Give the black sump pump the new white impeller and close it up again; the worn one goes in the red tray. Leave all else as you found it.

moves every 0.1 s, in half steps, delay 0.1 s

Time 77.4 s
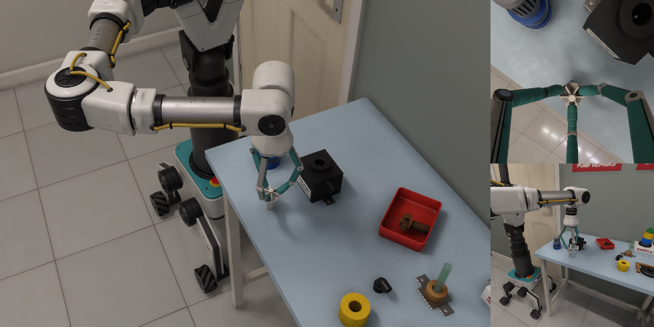C548 R509731438499600500557500418025t500479699i515509698m484509698e420659437

Rt500503501i499499502m501499502
Rt500504500i496498500m504498500
Rt500504500i496498500m504498500
Rt500505500i495497500m505497500
hold
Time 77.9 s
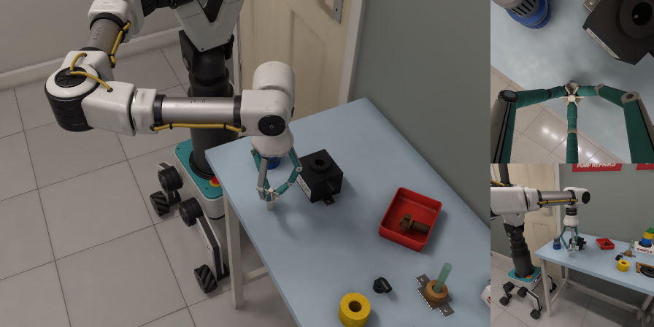C548 R509731438499600500557500418018t500484699i513508700m487508700e420659437

Rt500505500i499500500m505497500
Rt500504498i494497497m506497497
Rt500511495i484491493m516491493
Rt500518492i474485488m524486488
Rt500519492i474485487m525485487
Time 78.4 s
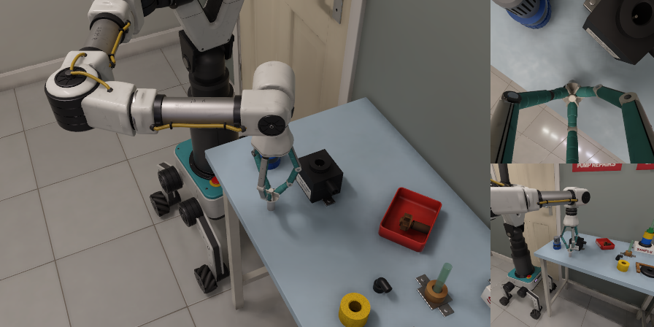C548 R509731438499600500557500418011t500488699i510506699m490506699e420659437

Rt500518493
hold
Ri476486488
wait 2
R502482503500498500500e498488501
R502460503
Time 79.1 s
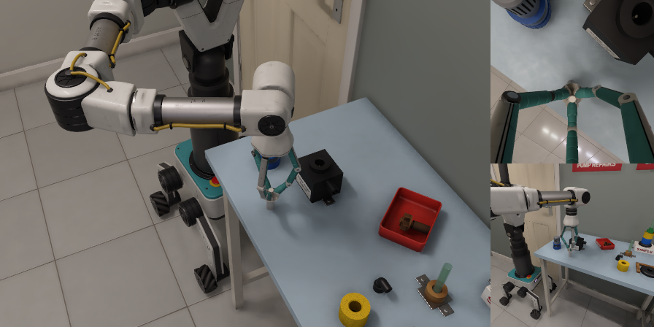C548 R509731438499600500557500418008t500490698i509505699m491505699e420659437

R508422507500496500500
R519392512500490500500
R540382525500480500500
R563390540500466500500
R593420559500450500500
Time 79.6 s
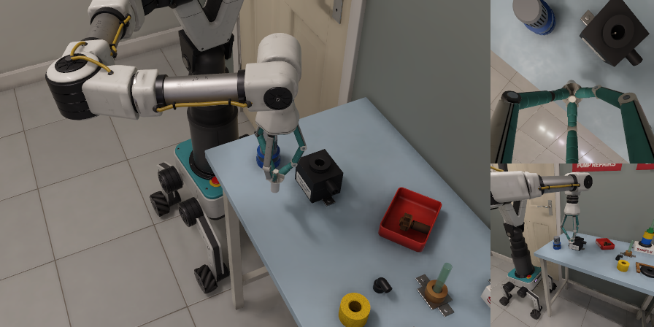C548 R512714440500600500563500422008t500490698i509505699m491505699e423652438

R614450572501440502500
R619472572501438502500e621482513
R605486564500444500500
R573500545500460500500
R542512529499476498500
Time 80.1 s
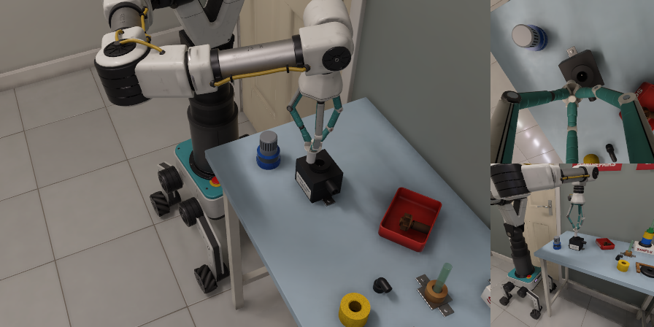C548 R533706452499600500587501451008t500490698i509505699m491505699e445646439

R518514515
hold
hold
hold
hold
R499506503498500497500t500525489i467481482m533482482
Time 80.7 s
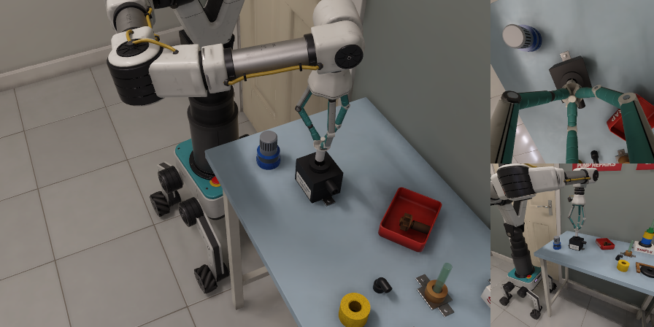C548 R537708454499600500591500458008t500490698i509505699m491505699e450647440

R497514502496500493500t500526489i466480481m535481481
R497520502497500490500i465479480
R497524502m535480480
R500530504
R501536502
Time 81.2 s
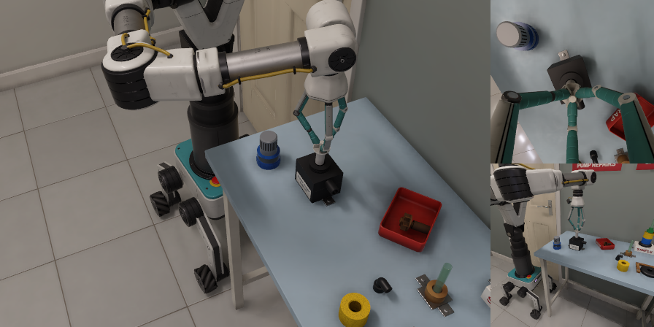C548 R537711454504600498591496458007t500490697i509505699m491505699e448649439

R502542503
R502544503
R499550503
R499556503
R500558500
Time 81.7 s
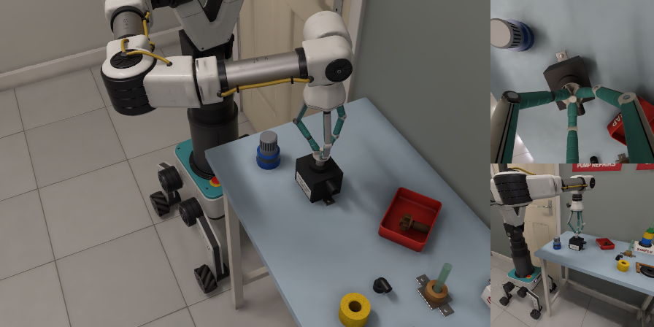C548 R537717454505600498590495458007t500491697i509505698m492505698e447652439

R499554503
R499542503
hold
hold
hold
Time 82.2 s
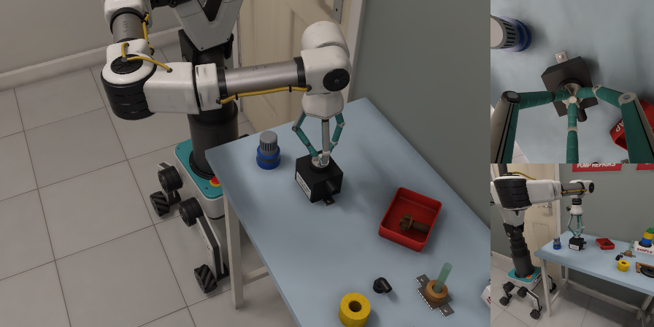C548 R537722454505600498590494458006t500491697i509505698m492505698e447655439

R501524502
R501514502
R501502502
R501494502
R499492503
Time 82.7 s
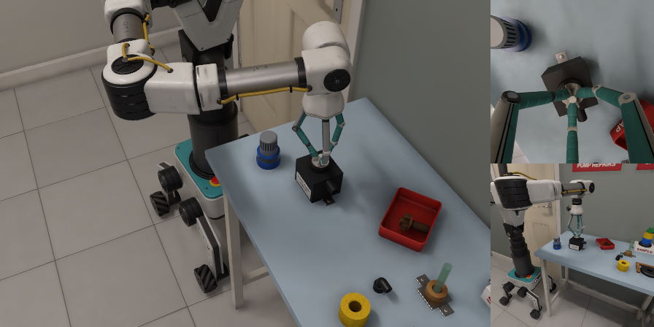C548 R537722454504600498590495458006t500491697i509505698m492505698e447655439

hold
hold
hold
hold
Rt500520492i473485487m526484487
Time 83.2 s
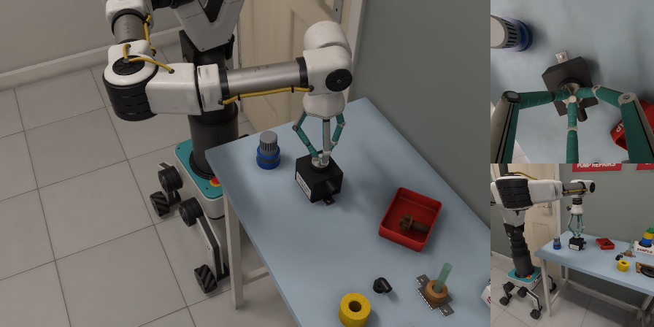C548 R537721454504600498591496458007t500491697i509505698m492505698e447655439

Rt500507498i490495497m509495497
Rt500499500i501500500m499500500
Rt500499500i501500500m499500500
Rt500499499i501500499m499500499
Rt500498499i502501499m498501499
Rt500495500i505503500m495503500
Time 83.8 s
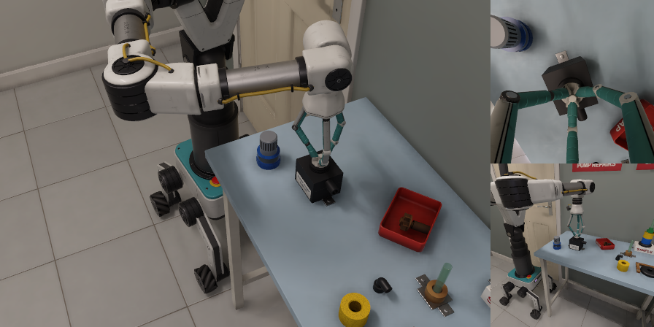C548 R537721454504600498591496458012t500488698i511506699m490506699e447654438

Rt500493501i506504500m494503500
Rt500491502i507504501m493503501
R501488502t500490502i508505501m492504501
R499474503t500494501
R495456507498496501500i503502500
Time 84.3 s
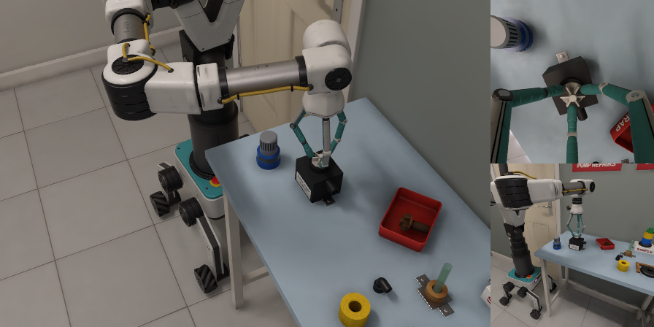C548 R537721454504600498590496458032t500477699i520511699m481511699e447654439

R484450516499492503500t500498500i502501500m497502500
R459462533499482503500t500493500i506503500m493504500
R436482549499474503500t500487500i511506500m489506500e452492493
R411500566502464503500t500484500i514508500m487508500e435500492
R397508574503458505500
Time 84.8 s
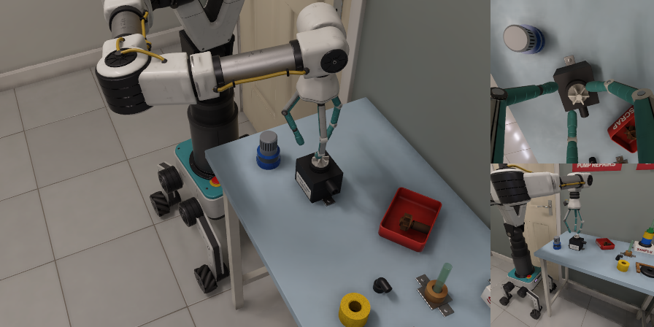C548 R532713458503600498594496465053t500467699i528516700m471516700e444651438

R396510575503456505500
R402510571503458505500m498501500
R424508556500468504500
R445506541500478504500
R470502524
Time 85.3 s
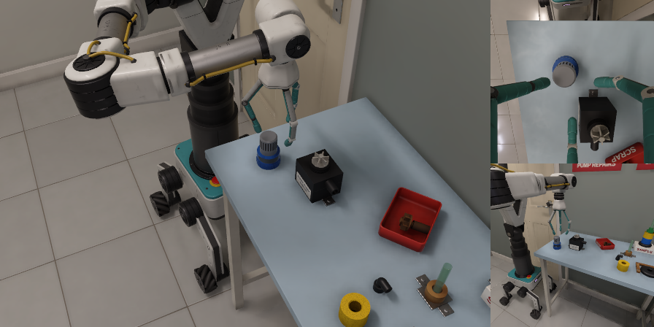C548 R512715472501600500600499492075t500456699i538522700m462522699e431652437

R487500514501494502500
hold
hold
hold
R501514502t500502500i499499500m501499500
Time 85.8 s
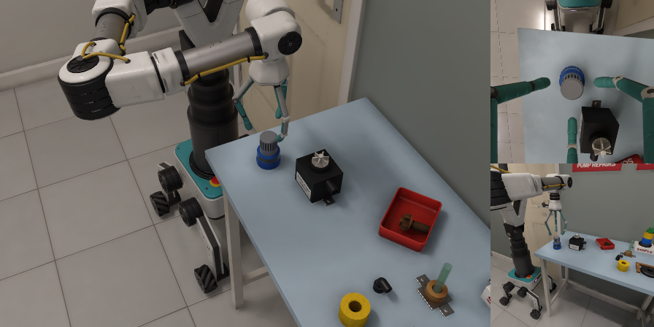C548 R508716475500600500600500497075t500456699i538522700m462522699e429652437

R501534502t500505499i493496499m506496499
R499566503501500502500t500501500i499499500m501499500
R499592503
R500608504e493552500
R499608503t500503500i498499500m502499500
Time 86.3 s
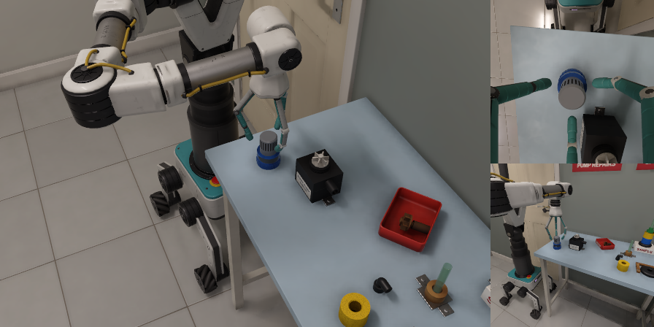C548 R508727475500600501600500497071t500458699i536520700m464521699e429657437

R499586503i495497499m505497499
R499562503t500510499i487493498m513493498
R501534502t500502500i497499500m502499500
Rt500499500i503502501m497502501
Rt500496501i505504501m495503501
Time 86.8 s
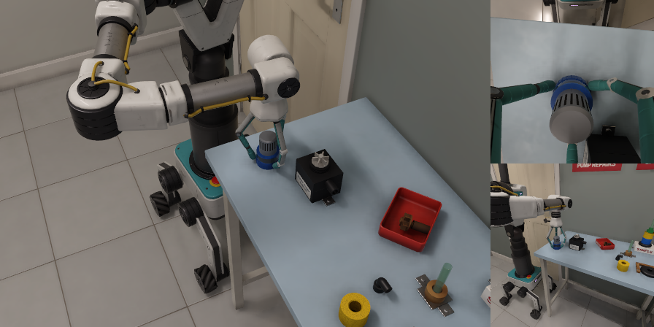C548 R508741475500600501600500498057t500464699i530517699m470517699e428665437

Rt500503500i498499500m502499500
R500498504t500510500i491495500m509495500
Rt500512500i490494500m510494500
Rt500501500i500499500m501500500
Rt500506498i491494497m509494497
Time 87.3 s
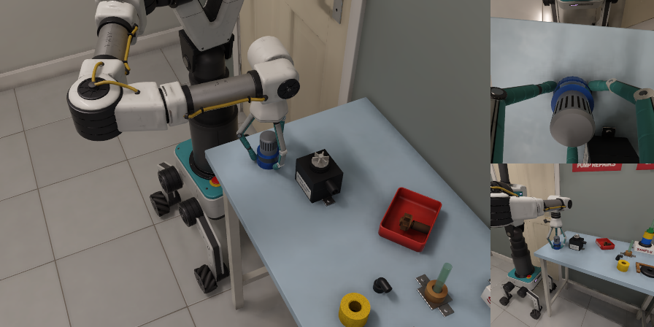C548 R508742475500600501600500497054t500468700i529517700m471517700e428665437

Rt500513496i481489494m519488494
Rt500520495i474486492m525485492
Rt500519495
hold
hold
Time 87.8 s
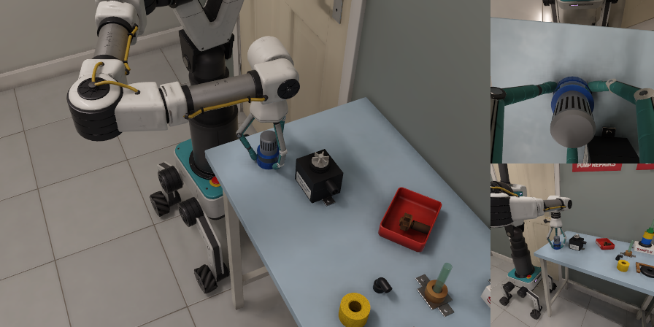C548 R508742475500600501600500497052t500468699i528517699m472517699e428665437

R501484502
R501464502
R501430502
R503400501
R510376497
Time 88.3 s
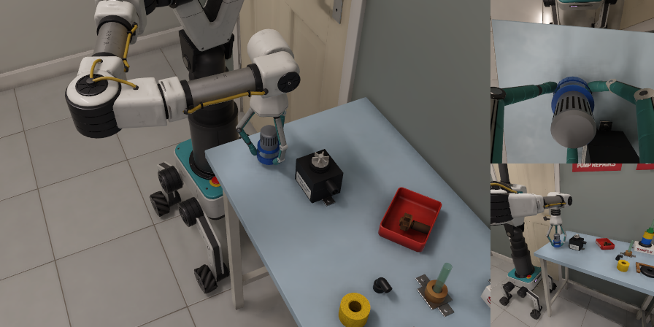C548 R508736475500600501600500497052t500469699i528517699m472517699e428663437

R521370488500502500500
R547388470500506500500
R574416452500512500500e549456504
R599450435498516501500e569468506
R612474425498518501500
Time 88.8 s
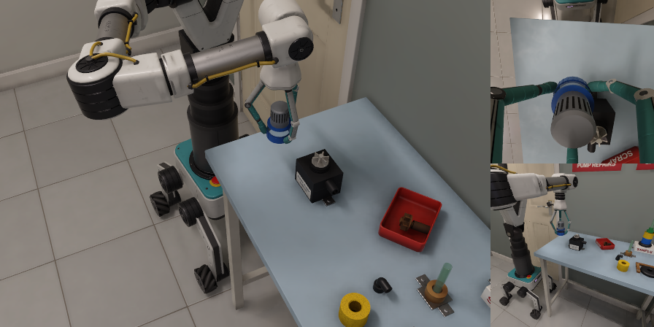C548 R516714469500600501600500494052t500469699i528517699m472517699e433653437

R610488426498518501500
R599494435500516500500
R572504453
R544510472499506498500
R521512488
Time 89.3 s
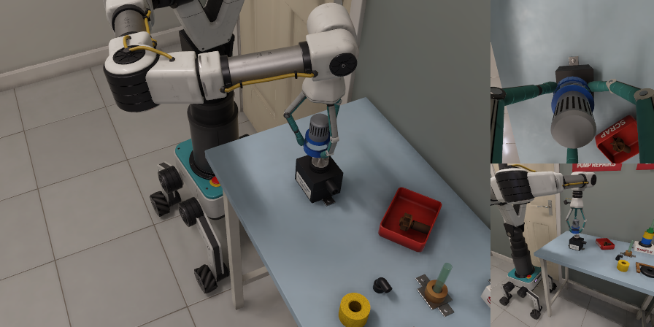C548 R535713456499600501599501483052t500469699i528517699m472517699e448650439

hold
hold
R501498502497500499500
hold
hold
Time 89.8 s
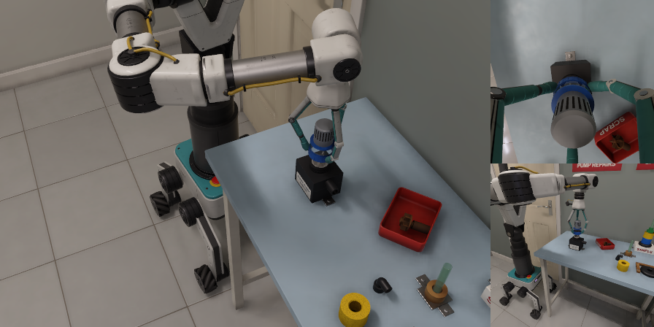C548 R537714454499600500598501482052t500469699i528517699m472517699e450651439

R499512503t500517496m526486492
R499528503499500498500
R499542503
R498544501
R499538503
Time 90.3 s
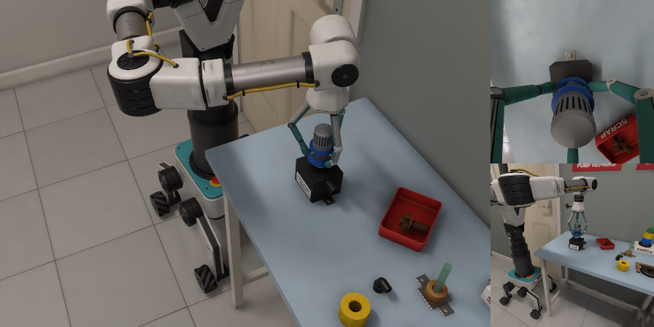C548 R537718454500600500598500482052t500469699i528517699m472517699e449653439

R499530503
hold
R501506502500504500500
R501502502500516500500
R501502502500534500500m524484492
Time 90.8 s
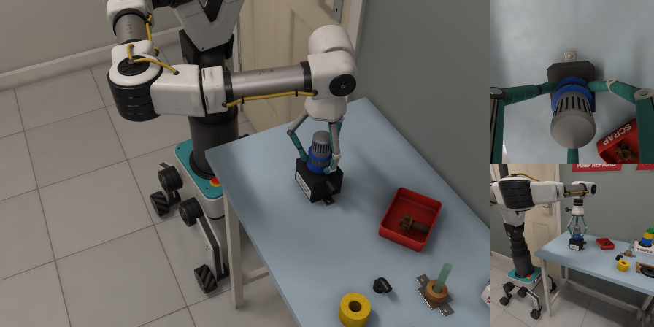C548 R536723454501600500598499482052t500468699i528516699m473517699e449655439

R502502503500558500500
R502502503500580500500i474487492
R501502502500606500500
R501504502500624500500e500496500
R501504502500638500500
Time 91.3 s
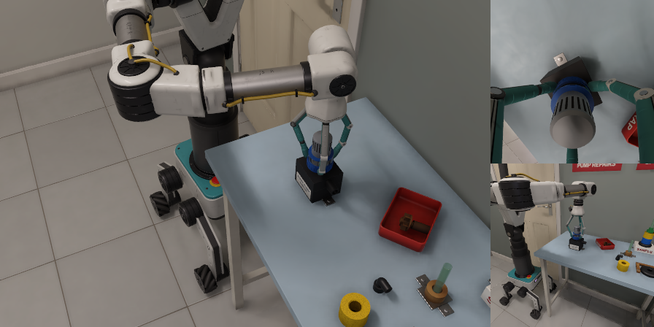C548 R537723454501600500579499438052t500468699i528516699m472516699e449656439

R501502502500642500500
R501504502500644500500
R501504502500644500500
R501504502500646500500
R501504502500646500500
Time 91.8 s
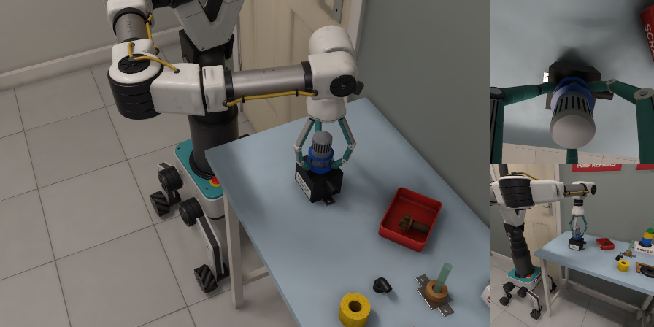C548 R537723454500600500494500400052t500468699i528516699m472516699e449655439

R501504502500646500500e497496499
R501504502500644500500
R501504502500644500500
R499504503500644500500
R499504503500646500500
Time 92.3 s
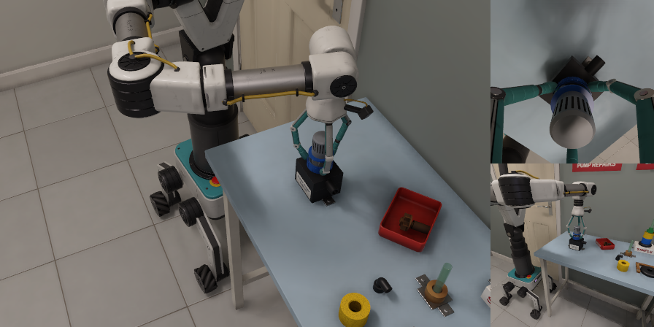C548 R537723454500600500413500450051t500468699i527517699m472516699e449654439

R499504503500646500500
R499504503500646500500
R499504503500644500500e496492500
R501504502500644500500
R501504502500644500500m525486492
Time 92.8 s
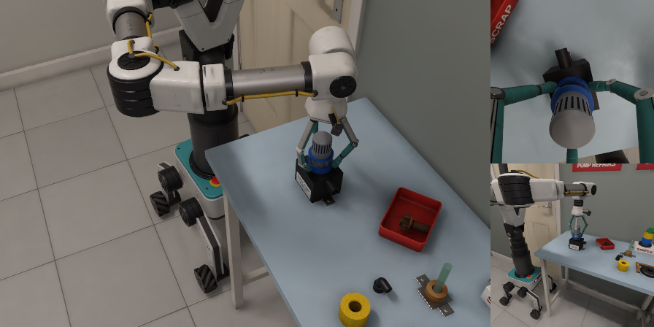C548 R537724454500600500411500545051t500468699i527516699m472516699e449653439

R501504502500644500500
R501504502500646500500
R499504503500646500500
R499504503500646500500
R501504502500644500500
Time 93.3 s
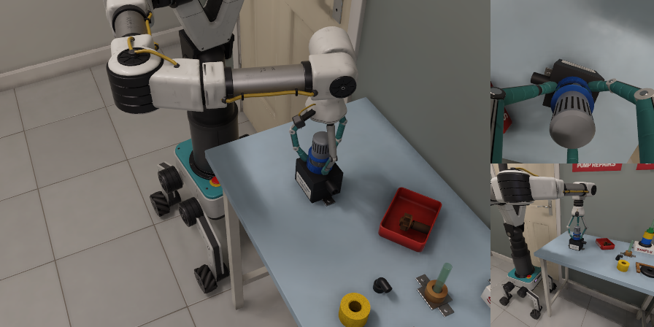C548 R537724454500600500488500599051t500468699i528516699m472517699e449651439

R501504502500644500500
R501504502500644500500
R501504502500642500500e497494499
R501504502500624500500
R501504502500600500500
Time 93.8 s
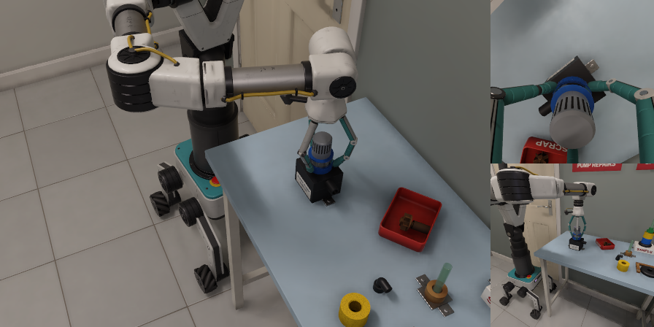C548 R537724454500600500576500565051t500468699i528516699m472517699e449651439

R501504502500566500500
Ri475488492m524485492
hold
hold
hold
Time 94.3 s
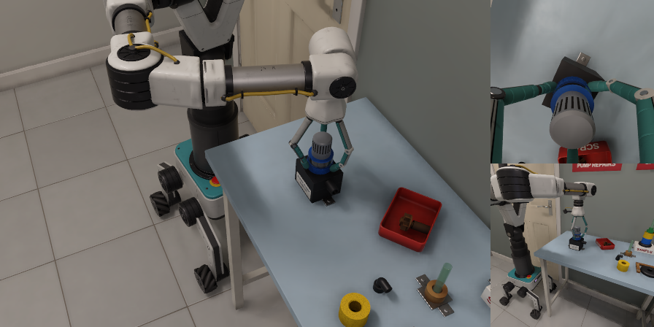C548 R537724454500600500594500534051t500468699i528516699m472517699e449650439

hold
R501500502t500530491i460479484m539476483
R501496502t500529491i462480485m537477485
Rt500510498i487493497m513492497
Rt500499500i501500500m499500500
Rt500498500i501501500m498501500
Rt500498500i501501500m498501500
Rt500498500i501501500
R502496503500496500500t500497500i502501500m498501500
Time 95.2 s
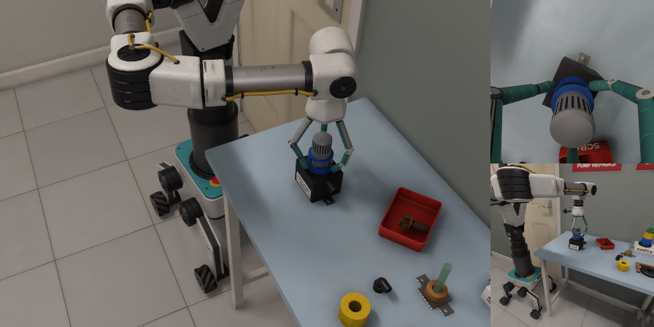C548 R537724454500600500594500534057t500466699i530518699m470518699e449649439

R500498504500476500500i502501500m498501500
R500498504500452500500i502501500m498501500
R499498503500416500500m498501500
R501498502498390501500t500499501
R501498502498370501500t500498501i501500501
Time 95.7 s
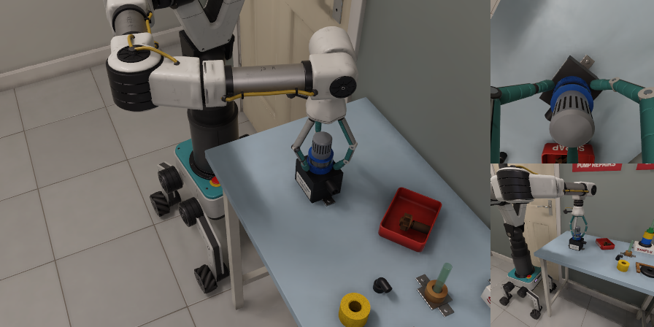C548 R537724454500600500581500559062t500463699i532519699m468520699e449650439

R501498502498362501500
R499498503500360500500e497504499
R499498503500360500500m499500501
R499498503500360500500
R500498504498358501500
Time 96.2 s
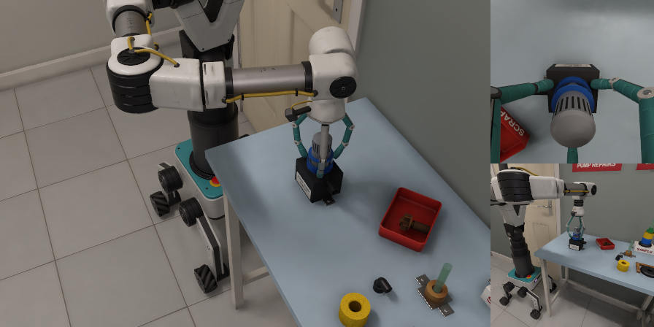C548 R537724454500600500500500600065t500461699i533519700m466520699e449651439

R502498503498358501500
R502498503498358501500
R501498502500360500500
R501498502500360500500
R499498503500360500500
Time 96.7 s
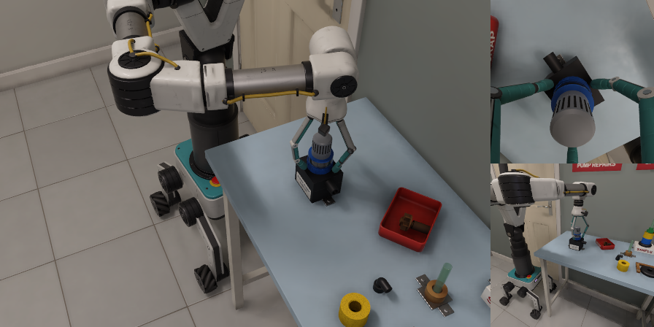C548 R537724454500600500417500556065t500461699i533519700m466520700e449652439

R499498503500358500500
R499498503498358501500e497502499
R499498503498358501500
R502498503498360501500
R502498503500360500500
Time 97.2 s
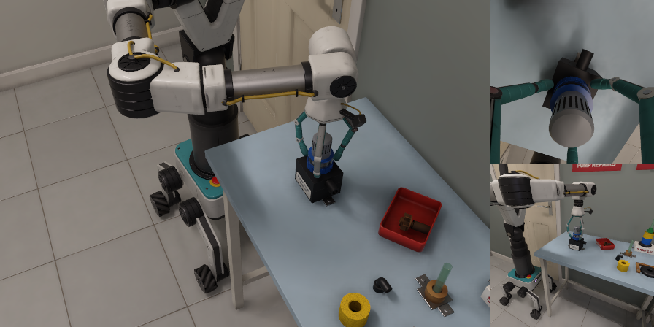C548 R537724454500600499407500463065t500461699i533519700m466520700e449653439

R502498503500360500500
R501498502500362500500i499500500m501499500
R499498503500378500500t500505499i493496498m507496498
R499498503500402500500t500502500i499499500m502499500
R499498503500436500500
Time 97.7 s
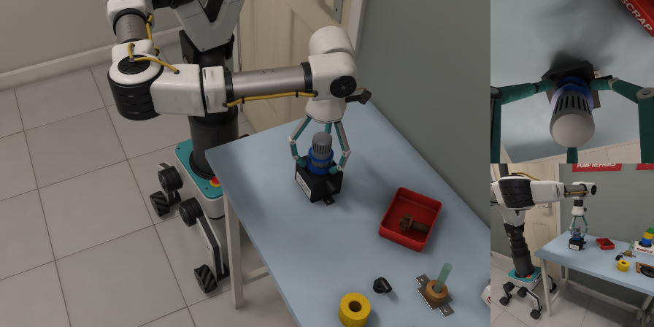C548 R537724454500600500473500404057t500464699i530517699m470518699e449655439

Ri503501501
Ri501501500m499500500
R501498502t500503500i497499500m503498500
Rt500508500i492496500m508495500
Rt500512500i489494500m511494500
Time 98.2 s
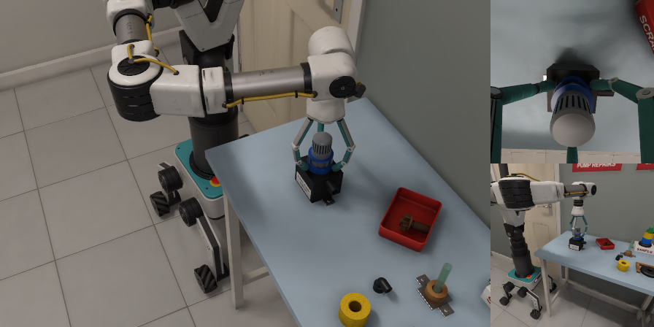C548 R537724454501600500494500400057t500465699i530518700m470518700e449655439

Rt500501499i498499499m502499499
Rt500518495i477486492m524486492
Rt500536487i455474479m546473479
R502498503498504501500t500549479i441466467m559466466
R502498503498524501500t500548480i442467468m558466467
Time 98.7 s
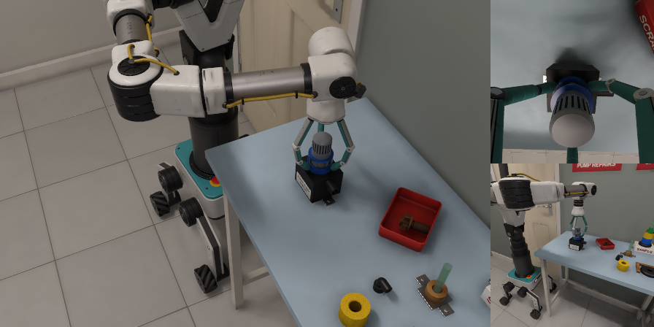C548 R537724454500600500494500400051t500468699i527516699m473517699e449655439

R501496502500550500500m557464467
R501496502500584500500e496492500
R500496500500614500500m557463467
R501496502500632500500
R501498502500642500500
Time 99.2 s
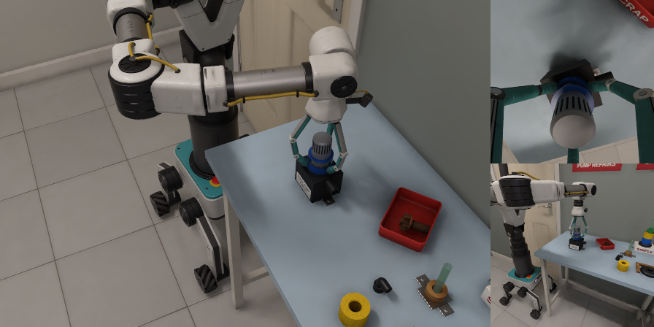C548 R537724454500600500449500414050t500469698i527516699m473517699e449654439

R501498502499644498500
R499496503499644498500
R499496503499644498500
R499496503502646499500
R499496503502646499500e497494499
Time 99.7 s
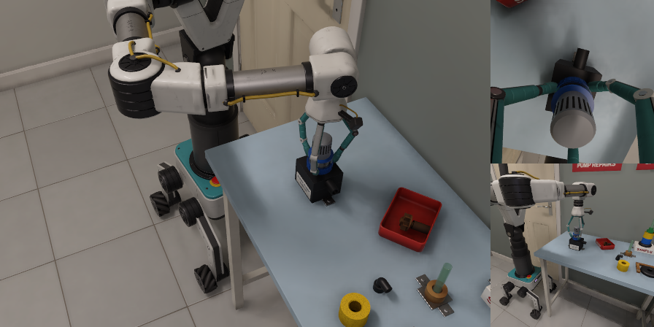C548 R537724454500600499400500495050t500469698i527516699m473518699e449654439

R499496503502646499500t500546482i442467468m557462467
R499496503499644498500
R499496503499644498500
R500496504499644498500
R500496504500646500500
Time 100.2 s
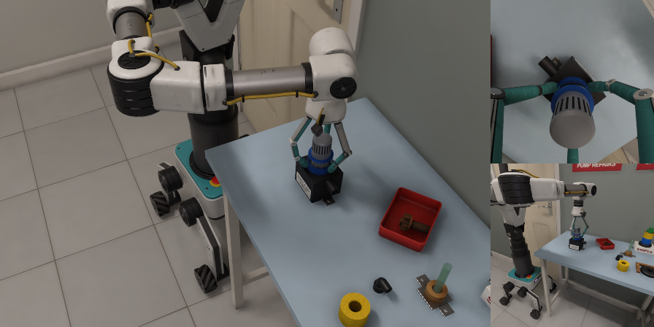C548 R537724454500600500441500581050t500469698i527516699m473517699e449652439

R502496503500646500500
R502496503500644500500e498488501
R502496503499636498500
R502496503499624498500
R502496503500608500500i441468468m556461467
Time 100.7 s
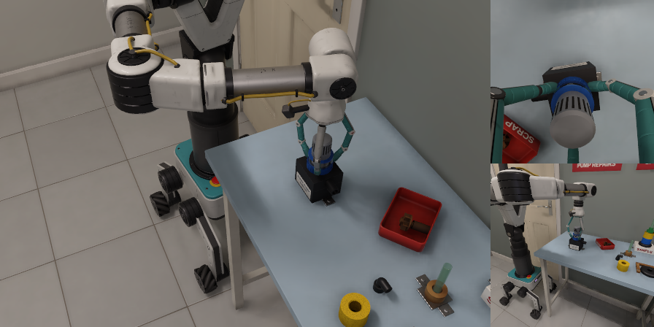C548 R537724454500600500534500594050t500469698i527516699m474518699e449651439

R501496502500592500500
R499496503500574500500i439470468m554459467
R500496504500558500500
R499496505498538501500i435477468m549456468
Ri433480467m547453467
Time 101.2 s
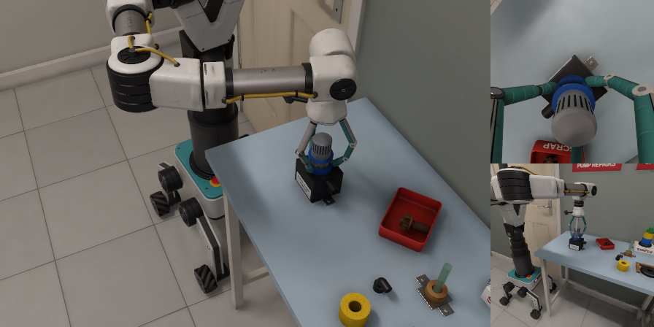C548 R537724454500600500578500562050t500469698i533508699m480522699e449650439

Ri431483467m545450467
R500496507500506500500i431485468m544448467
Ri431486468m544447467
Ri433488468m545446466
R502496503500512500500t501546482i432489469m544445466
